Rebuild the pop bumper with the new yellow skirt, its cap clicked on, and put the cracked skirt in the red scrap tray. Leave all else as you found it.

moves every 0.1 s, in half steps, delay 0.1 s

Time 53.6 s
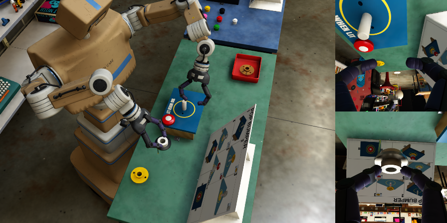C553 R482750406556581483529500596031t500476645i500524647e390704417 L512769461476585453589500454045t500531630i500470631e511712549

hold
hold
hold
hold
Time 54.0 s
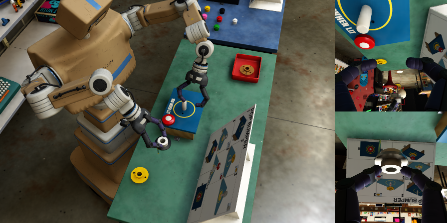C553 R482750406556581483529500596031t500476645i500524647e390704417 L510769459474584453588500452045t500531630i500470631e510712548

Ri500483494
L498498504
hold
L498498504
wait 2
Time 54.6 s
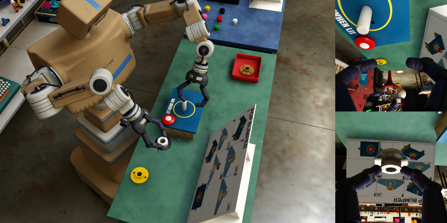C553 R482750406556581483529500596031t500476645i500524646e390704417 L510769460474584453588500452045t500531630i500470631e511712548

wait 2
B500500498
B501499496
B501498494
B501497492
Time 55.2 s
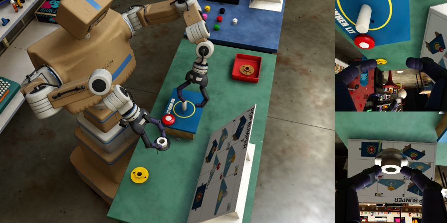C553 R481750405556581483530500596031t500476645i500524646e389704417 L510769459474584453587500451045t500531630i500470631e511712547

B501496490
B501495489
B501495487
B501495486
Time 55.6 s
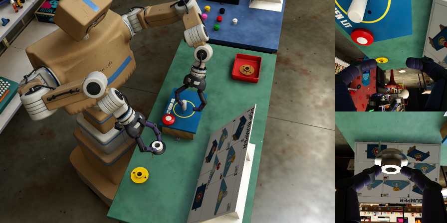C553 R476750401555581481532500595031t500476645i500524646e386704415 L507769454472584454586500449045t500531630i500470631e511712543

B501494485
B501493484
B502493483
B502494482
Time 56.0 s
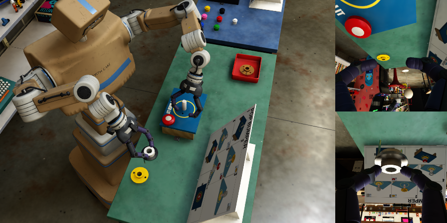C553 R469750395554581479537500593031t500476645i500524646e379704414 L502769447470584455583500445045t500531630i500470631e510712535

B501494482
B501493483
B502493483
B502494483
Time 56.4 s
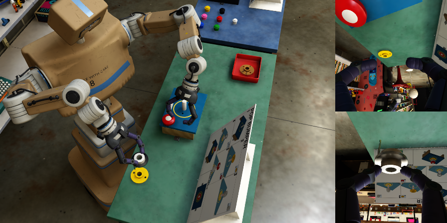C553 R461750389553581476542500591031t500476645i500524646e372704413 L496769439468584457580500440045t500531630i500470631e509712527

B501494484
B501494486
B501495487
B501495488
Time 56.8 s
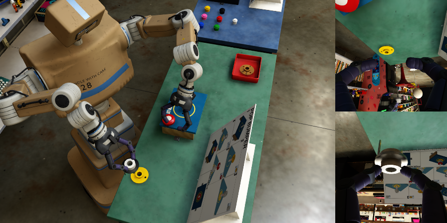C553 R453750384552581473546500589031t500476645i500524646e365704411 L491769432466584458577500437045t500531630i500470631e507712519

B501496490
B501497491
B501497493
B500498495
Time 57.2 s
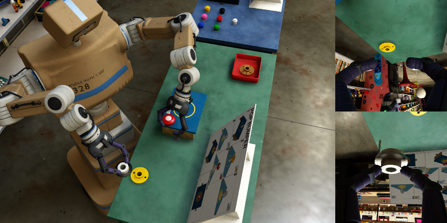C553 R448750381551581472548500588031t500476645i500524646e361704411 L487769428465584459575500434045t500531630i500470631e506712514

hold
B500500499
hold
B500499499
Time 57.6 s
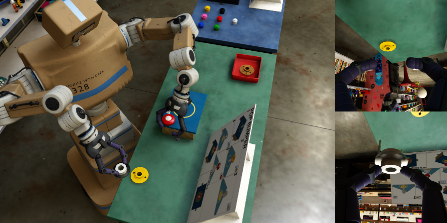C553 R447750380551581471549500587031t500476645i500524646e360704411 L486769427464584459575500434045t500531630i500470631e506712513

B500499498
B501499497
B501499497
B500499497
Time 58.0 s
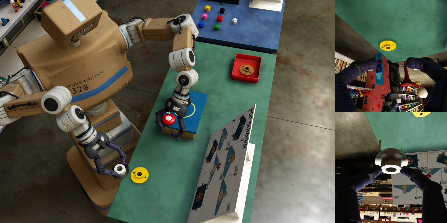C553 R446750379551581471550500587031t500476645i500524646e359704411 L485769426464584460575500433045t500531630i500470631e506712512

B500499496
B500498495
B501498494
B501498494
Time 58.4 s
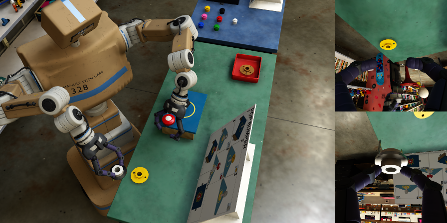C553 R444750378550581470551500586031t500476645i500524646e357704411 L484769424464584460574500432045t500531630i500470631e505712510

B500497494
B500497493
B501497493
B501497492
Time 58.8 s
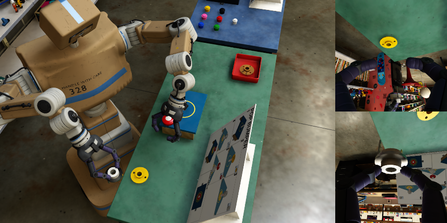C553 R440750376550581469552500585031t500476645i500524646e354704411 L481769421463584461572500431045t500531630i500470631e504712507

B501497492
B501497492
B501497491
B500497491
